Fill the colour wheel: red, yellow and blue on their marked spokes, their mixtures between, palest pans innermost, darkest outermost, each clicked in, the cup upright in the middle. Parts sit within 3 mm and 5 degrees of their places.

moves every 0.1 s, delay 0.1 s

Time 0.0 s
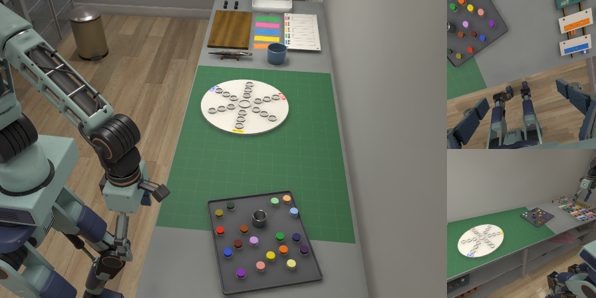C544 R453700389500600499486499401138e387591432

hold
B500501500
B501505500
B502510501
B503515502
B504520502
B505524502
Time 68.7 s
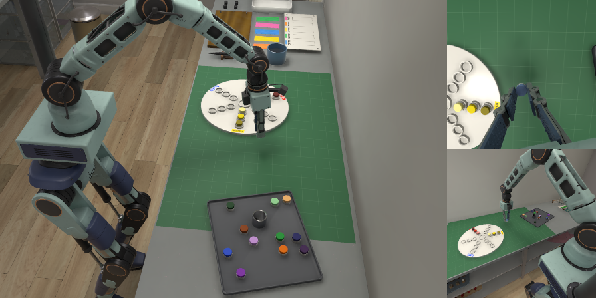C544 R533743527510599502520500402024e457621510

R484501551500491500500
R484500550500491500500
R485500551501491500500
R485500551501491500500
R485500550500491500500
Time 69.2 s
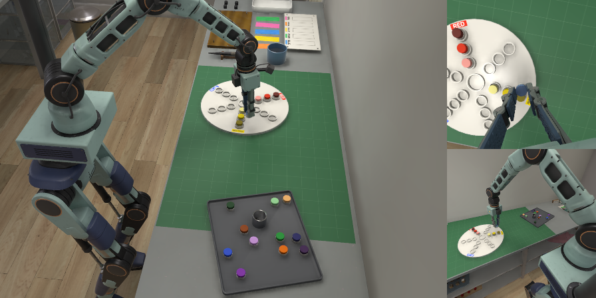C544 R525743555510599504537500407024e454621522

R484500550500491500500
R484500551500491500500
R484501550501491500500
R485502549501491500500
R487506542500492500500
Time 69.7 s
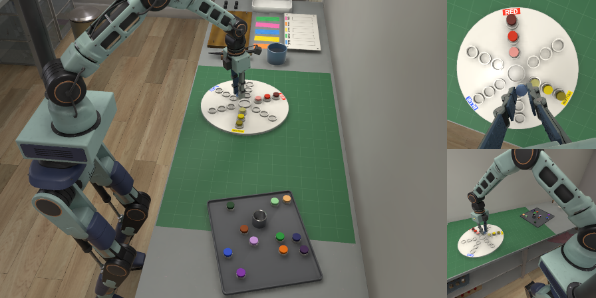C544 R516743583509599505552500415024e451624534

R490509533500494500500
R494512521501496500500
R497511509
R499506503
hold
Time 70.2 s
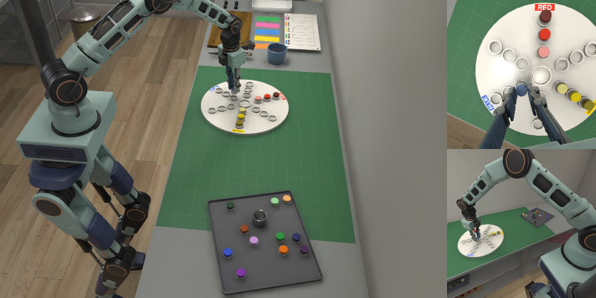C544 R512748596508599506559500419024e451630543

hold
hold
R500508500
R500515499
R500515499
R500510500
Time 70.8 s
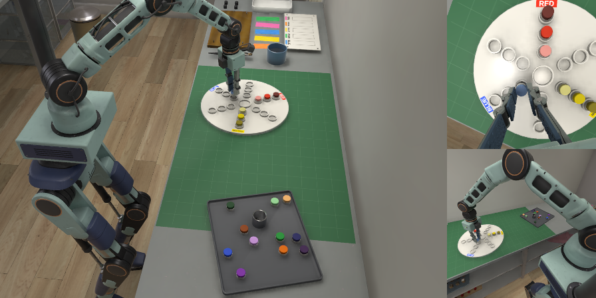C544 R512752596508599506559500419024e452632543

R500509500
R500509500
R500508500
R500510499
hold
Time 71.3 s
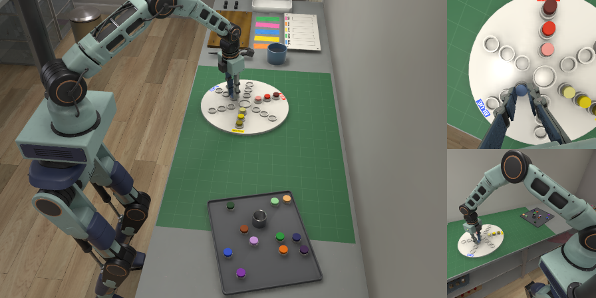C544 R512755596509599506559500419024e453635544

R500511499499500500500
hold
hold
R500505499
R500501499500500501511
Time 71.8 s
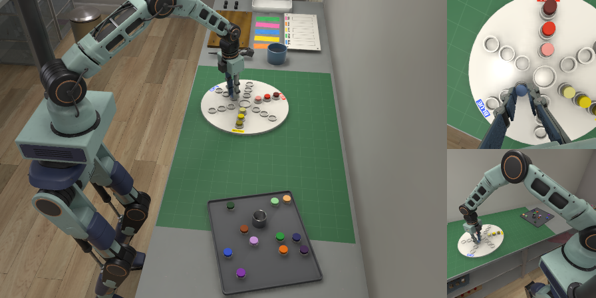C544 R512755596509599506559500419024e453635544

R500500499
hold
hold
R500498500
R500490500
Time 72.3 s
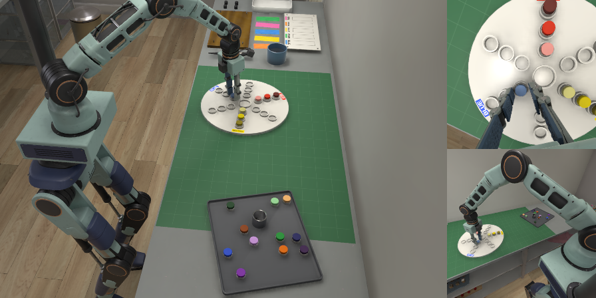C544 R512755596508599506559500419036e453634544

R500482496499501500500
R499481483499503500500
R499483469500506500500
R499489456500509501500
R499495449499510501500
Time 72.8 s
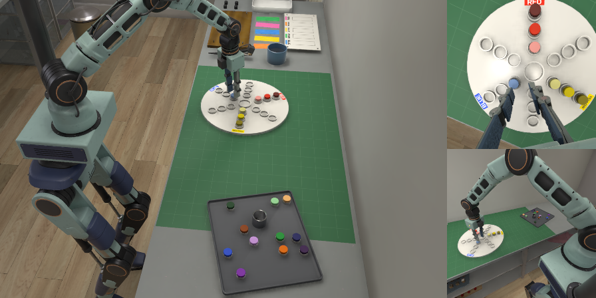C544 R512748591509599505556499417036e450627539

R499499447499510501500
R498499447499511501500
R498500447499511501500
R498500446499510501500
R498500446500510502500
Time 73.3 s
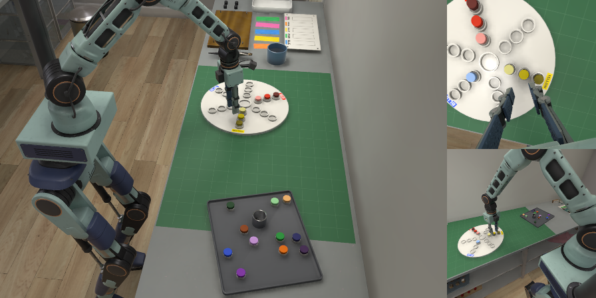C544 R511746560508600503537500407036e448617527

R499500446500511502500
R499501448499511501500
R499500447499510501500
R498500448499510501500
R498500446499511501500
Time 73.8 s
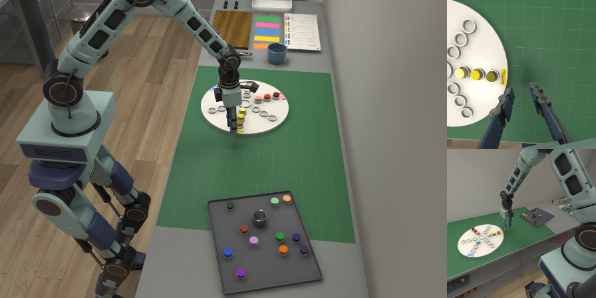C544 R509746531507600501518500402036e447612513

R498500448500510501500
R499500447500510501500
R499500446499511501500
R498500447499511501500
R498500446500511501500
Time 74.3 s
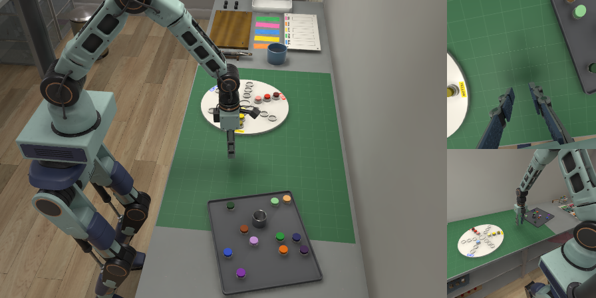C544 R508746501505600500498500400036e447610501

R499500447500510501500
R499501447500510501500
R499500447500511501500
R498500446500511501500
R498500447499510501500
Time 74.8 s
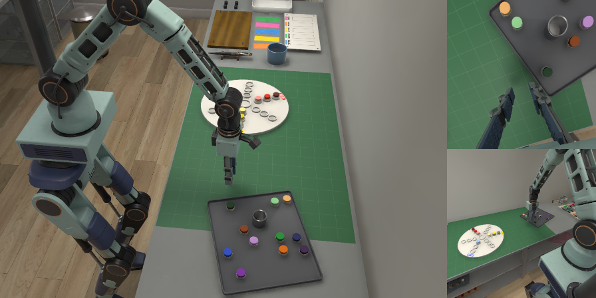C544 R507746471503600500478500403036e447612487

R499500447499510501500
R499501447500511501500
R499500447500511501500
R498500446500510501500
R498501446500510500500
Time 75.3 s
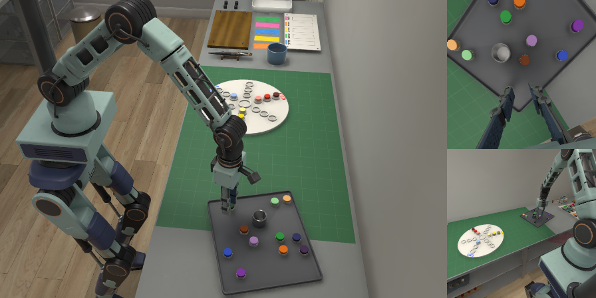C544 R506746445501600499460500408036e448617474

R498502448500510500500
R499505455500509500500
R499508464500507500500
R499509477500505500500
R500509488499503500500
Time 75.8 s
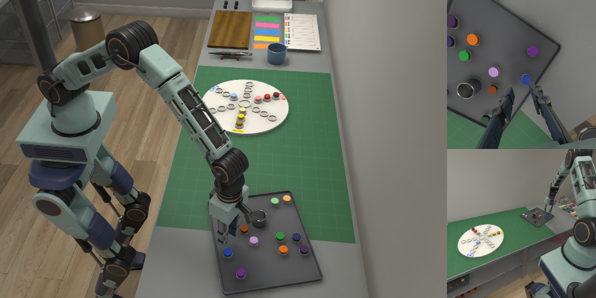C544 R505748416500600500444500417036e450627461

R501506497499501500500
hold
hold
hold
R500508501
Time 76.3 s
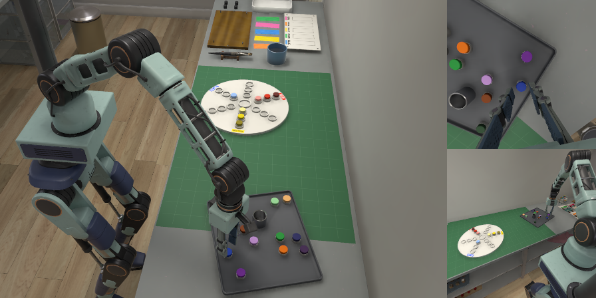C544 R505751413499600500441500419036e451629460

R499516501
R499517501
R500512500500500500482
R500507500
hold
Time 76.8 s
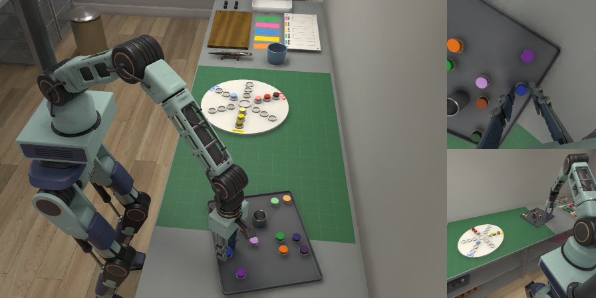C544 R504757414499600500442500419033e453632459

hold
hold
hold
hold
R500491500500500500490
R500481501
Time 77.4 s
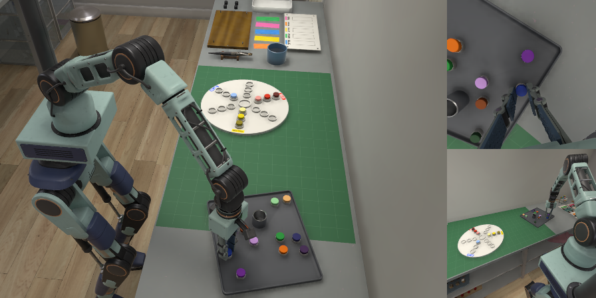C544 R504757414499600500442500419025e453633458

R500472508500499500500
R500469518
R500475533500498500500
R500484547500496501500
R500494553500496501500
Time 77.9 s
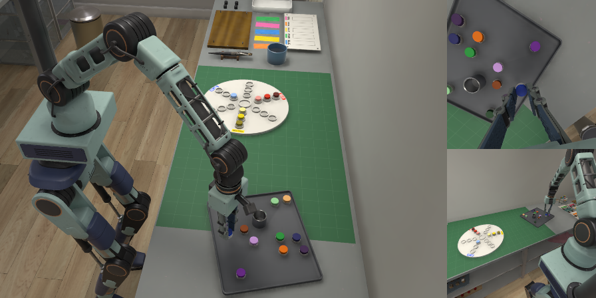C544 R504744424500600500444500417024e449622465

R500499553500496501500
R499500552501496500500
R499500554501496500500
R499500554501496500500
R500500553500496501500
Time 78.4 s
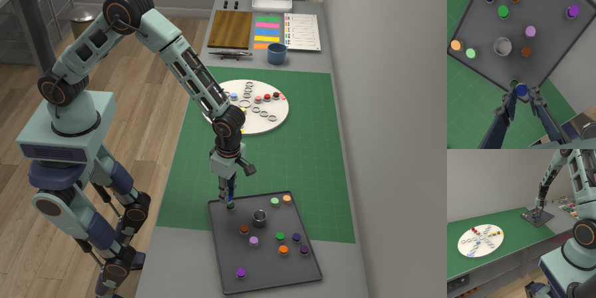C544 R504743451500600500450500414024e447613480

R499500553500496501500
R500500554500496500500
R499500553501496500500
R499499552501496500500
R500500554501496500500
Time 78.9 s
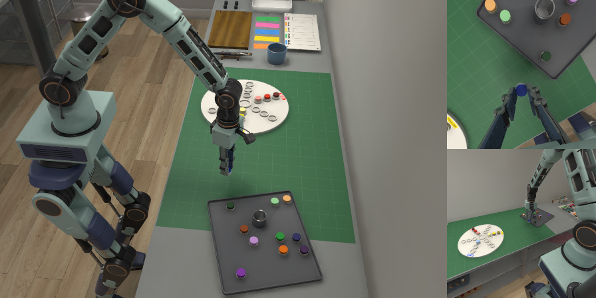C544 R504743483499600500457499410024e446610494

R500500554500496500500
R499500554500496500500
R499500553501496500500
R499500553501496500500
R500500553501496500500
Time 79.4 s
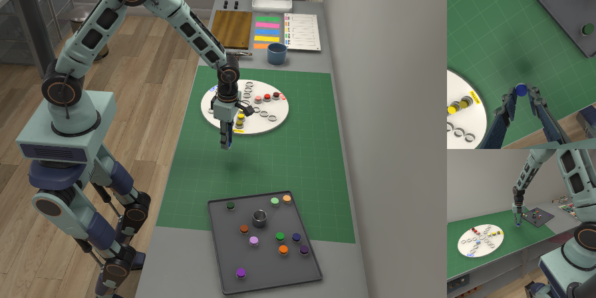C544 R505743513500600500464500407024e445609508

R500500553500496500500
R500500553500496500500
R500500553501496500500
R499500553501496500500
R499500554500496500500
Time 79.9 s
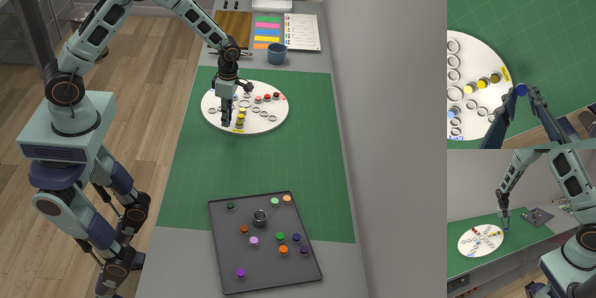C544 R505743542499600500471500404024e445612521

R499500553500496500500
R500500552501496500500
R500500553501496500500
R500500553501496500500
R499501553500496500500
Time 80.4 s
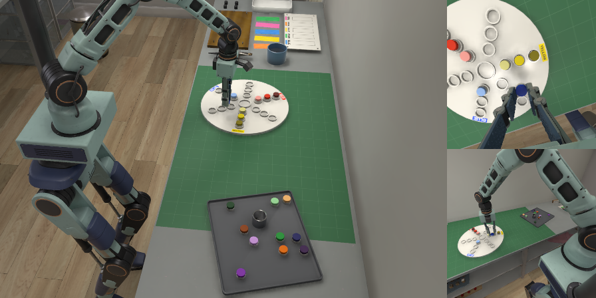C544 R505743572499600500479499402024e445618535

R499501553500496499500
R500503553501496499500
R500506544501497500500
R500510535501498500500
R500511522
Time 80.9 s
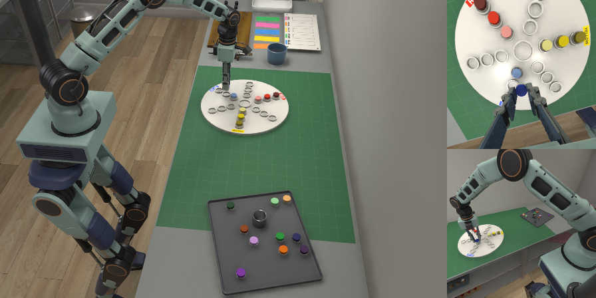C544 R505745599499600499485499401024e446630549

R500510511
R500506504501499500500
hold
hold
R500500499
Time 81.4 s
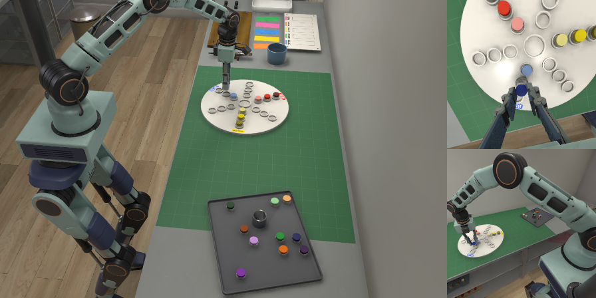C544 R505748603499600500487500401024e447635553

hold
hold
R501508500
R501516500
R501516500
R501510500
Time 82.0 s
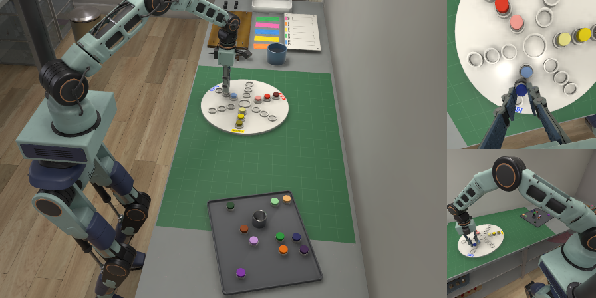C544 R505753603499600500487500401024e448638553

R500508500
R500508500
R500509500
R500510500
R500511499
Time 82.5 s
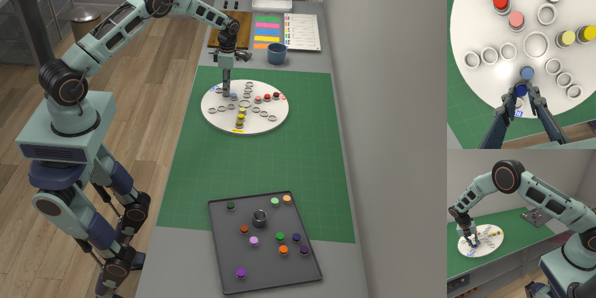C544 R505755603500600500487500401024e449640554

R500511499500500500500
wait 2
R500506500
R500501500500500500511
hold
R500500500
hold
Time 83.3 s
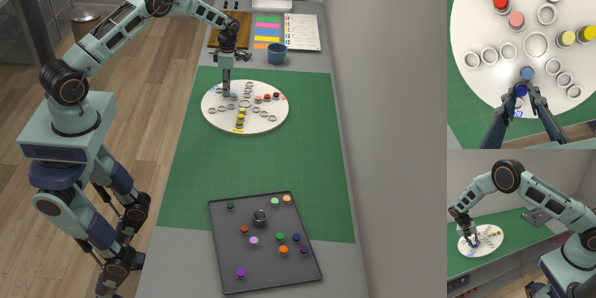C544 R505756603500600500487500401030e448639554

R500498500
R500491499
R501483496
R505479484499501500500
R509481470499502500500
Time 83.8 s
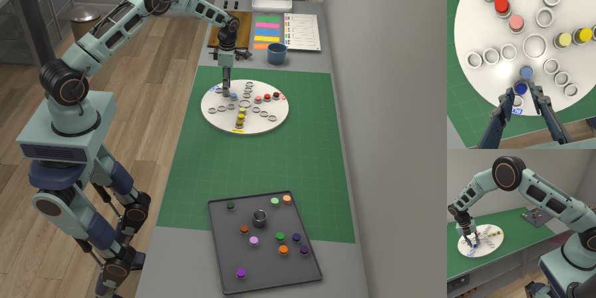C544 R505752602500600500487500401036e448637553

R512488458500503499500
R515494451500503499500
R515498449500503499500
R515500449499503499500
R515500448499503499500
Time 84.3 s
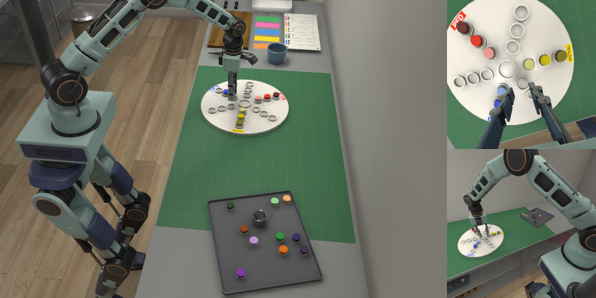C544 R511746580502600500482500402036e449626541

R515500448499503499500
R515500450499503498500
R515500449499503498500
R515500449500503499500
R515501449500503499500
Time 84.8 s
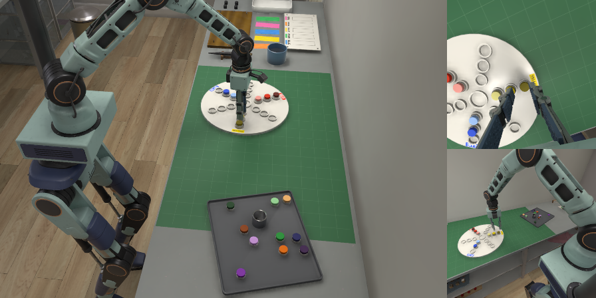C544 R519746551505600498476500403036e452621529

R515501449499503499500
R515499449499503499500
R516499448499503498500
R515500450499503498500
R515500449499503498500
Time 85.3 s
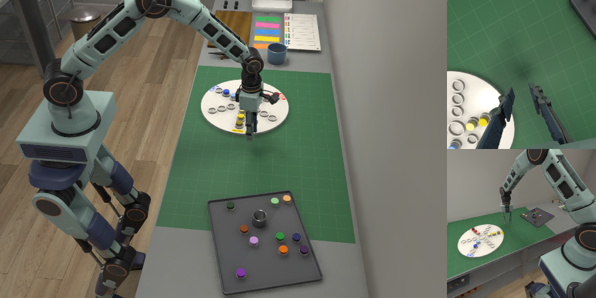C544 R527746523506600498471500404036e455621515

R515500449499503499500
R515501449499503499500
R515501448499503498500
R515500448500503498500
R515500449500503498500
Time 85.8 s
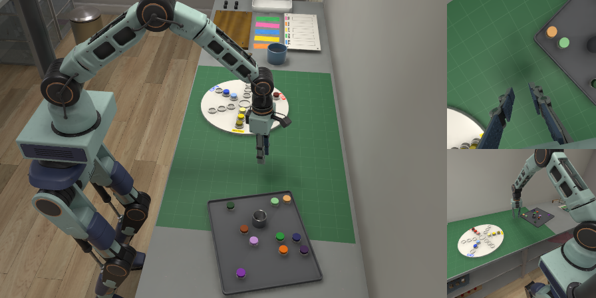C544 R535746494509600496465499406036e459624502

R515500450499503499500
R515500449499503499500
R515500450499503498500
R515500448499503498500
R515500447499503498500
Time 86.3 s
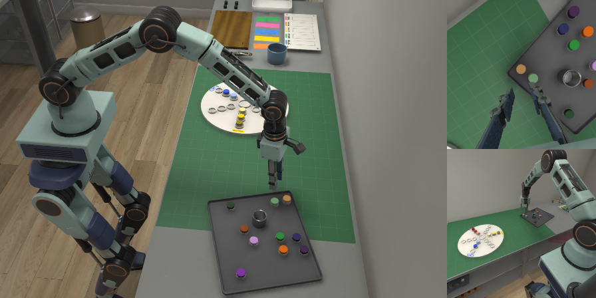C544 R543746466511599495460500408036e463631488

R516501448499503498500
R516501448499503498500
R515502450499503498500
R513504456
R510507465499502499500
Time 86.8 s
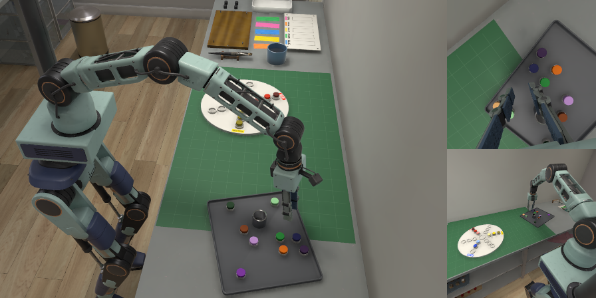C544 R551746438513599493455500411036e466645473

R507509478
R504509489499501499500
R502506496
hold
hold
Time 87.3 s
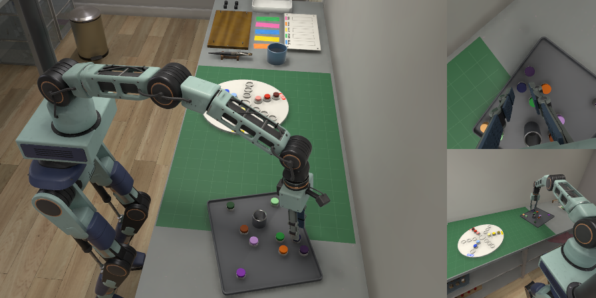C544 R554750427513599492453499412036e468657467

R500500500
R500502500
R500509500
R500517500
R500517500
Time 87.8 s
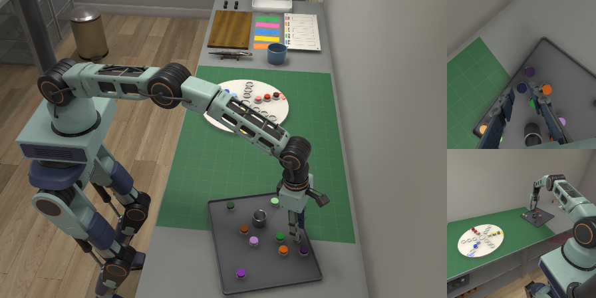C544 R554752427514599492453499412036e468657468

R501512499500500499482
R500507500
R500503500500500500500
R500500500
hold
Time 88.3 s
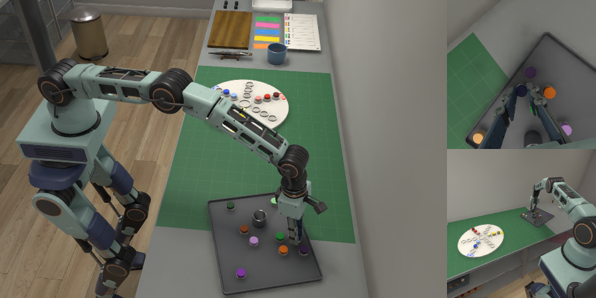C544 R554758427514599492453499412025e469661467

R500500500
R500500500500500500490
hold
hold
R500491500
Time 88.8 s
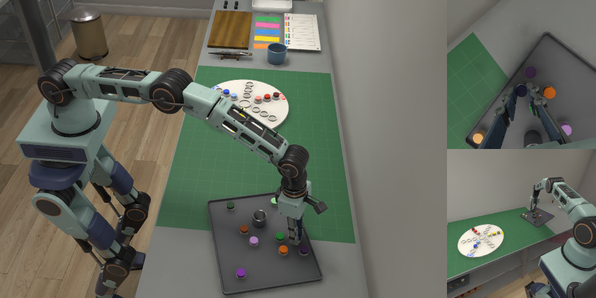C544 R554758427514599492453499412024e469661467

R500481501
R498471508
R494469518500499501500
R489475533500498501500
R485485545500497500500
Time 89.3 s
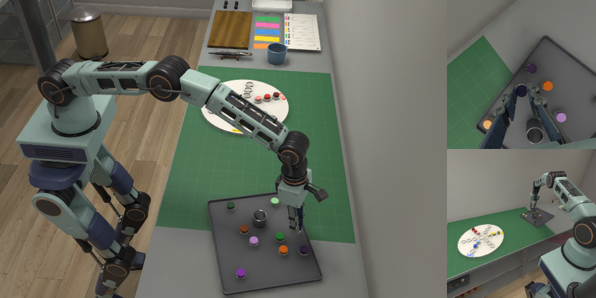C544 R553747430514599492453499411024e467650470

R483493551500497500500
R483498552500497501500
R483500551501497501500
R483501552501497501500
R482500552500497501500
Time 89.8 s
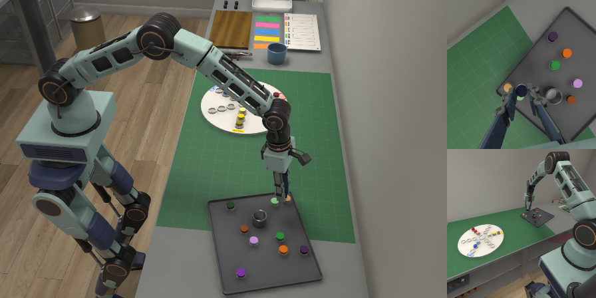C544 R545743457515599492458499409024e462630484

R483500552500497501500
R483500551
R483500551501498501500
R483500552500497501500
R483500552500496500500
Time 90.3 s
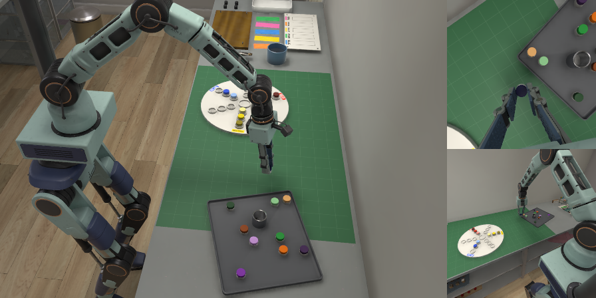C544 R536743485515599493463499407024e456620499

R483500551500497500500
R483500551501497500500
R483500552501497501500
R483500551500497501500
R484500550500497500500
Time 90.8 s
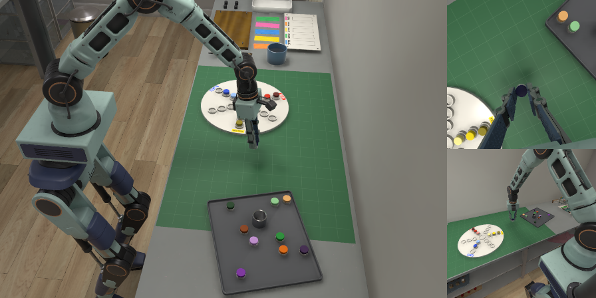C544 R527743514515599494469500405024e451615514

R483500551500497500500
R483500551500497501500
R483500552501497501500
R483500551501497500500
R483500551501497500500
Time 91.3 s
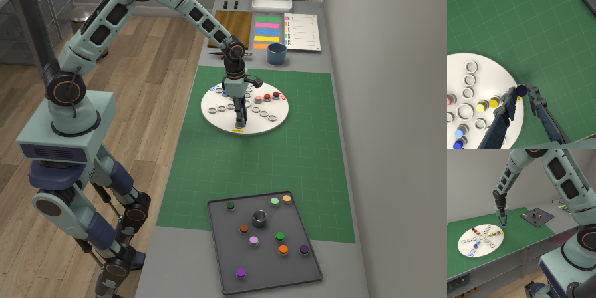C544 R518743542515599495474499403024e445615528

R483500552500497500500
R484500551500498500500
R483500551500497500500
R484500551501497500500
R484500550501497500500
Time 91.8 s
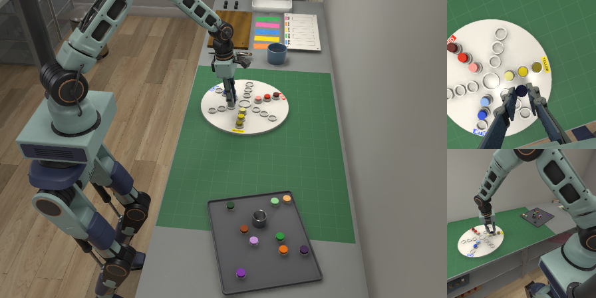C544 R509743571515599496479499402024e439617542

R483500552500497500500
R483501551500497500500
R484503549500497500500
R486506543501497500500
R489509534
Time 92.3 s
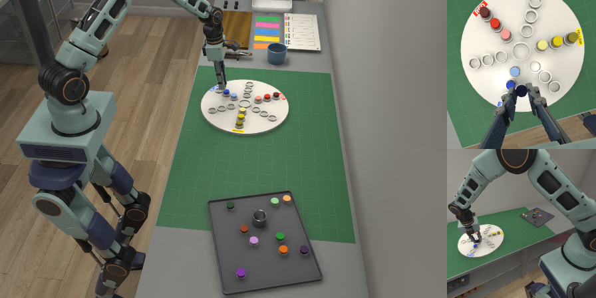C544 R500743599515599496484499401024e435624555

R493511522501499500500
R496511511
R499507503
hold
hold
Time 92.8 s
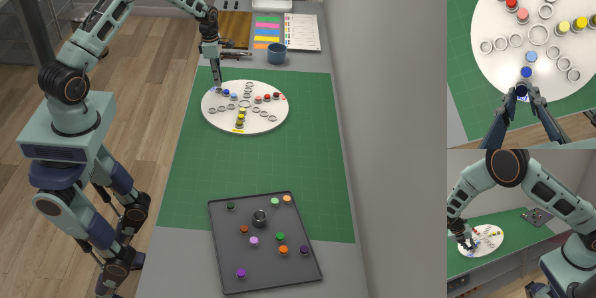C544 R497748610516599497486500401024e434629561

hold
R501507500
R502514501
R502514501
R500510500
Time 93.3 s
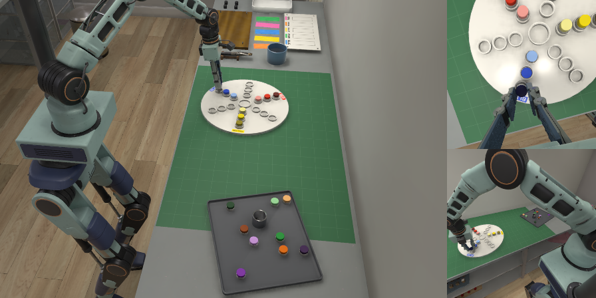C544 R497751610516599497486500401024e435631561

R499508500
R499508500
R500508499
R500508499
R500508500
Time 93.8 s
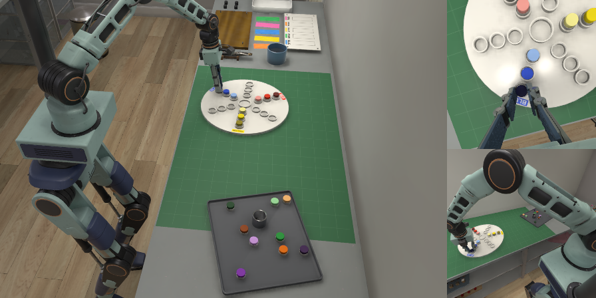C544 R497755610516599498486500401024e436634562

hold
hold
R500504500
R500501500499500501511
R500500500
R500499500500500500500
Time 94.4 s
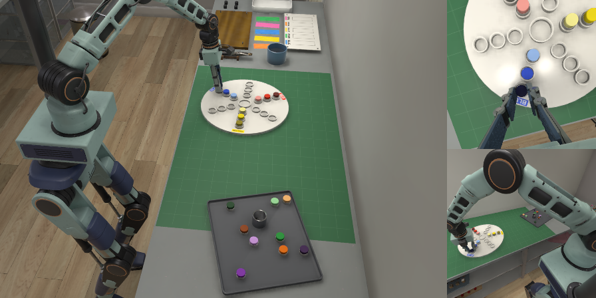C544 R497755610516599498486500401024e435634563

R500499499
R500498499
R500491500
R501483497
R506480485
